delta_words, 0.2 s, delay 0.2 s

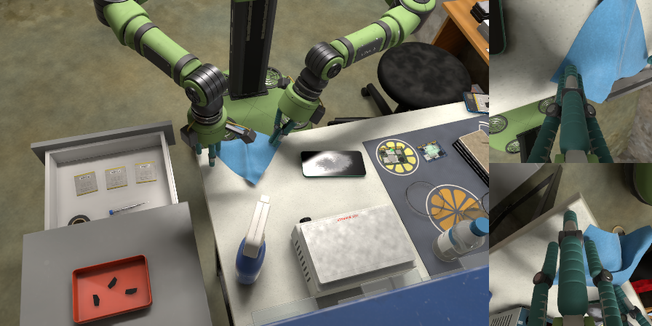R -42 768 484, 1 100 -2, -25 2 97, 40. L 118 775 530, -36 88 -31, -68 -48 -56, 2. Camera 1051, 5 86 51, 100 -5 0

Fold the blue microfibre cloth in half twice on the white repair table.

R right 1 down 11 tipaway 0 L right 1 down 4 away 1 tipaway 0 close 2
